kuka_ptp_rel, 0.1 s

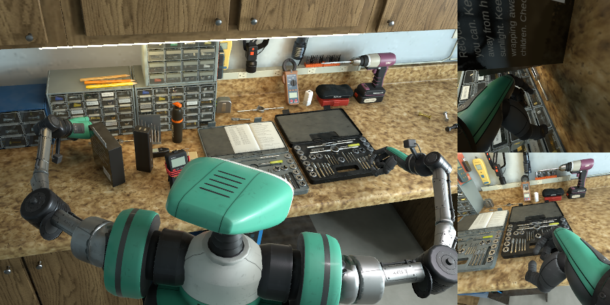R joints 70 78 -50 75 122 -65 3, 553 -419 143, -1 67 -74, 100 1 0, 5, tips 17 32 107, 18 62 108, 6 43 74, -10 40 66, -21 39 59. L joints 62 64 -38 54 104 -58 -110, 637 559 45, 62 31 -72, -39 92 6, 47, tips 15 -4 123, 15 -89 124, 6 -44 74, -10 -40 66, -21 -39 59. Torso joints 236. Base. Camera -515 -9 1070, 75 3 -66, 11 -99 8

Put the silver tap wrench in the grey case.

R: GRIP(5.5)
L: PTP_REL {A1 -0.50, A2 0.14, A3 0.15, A4 0.18, A5 0.25, A6 0.24, A7 -0.18}
L: GRIP(46.7)
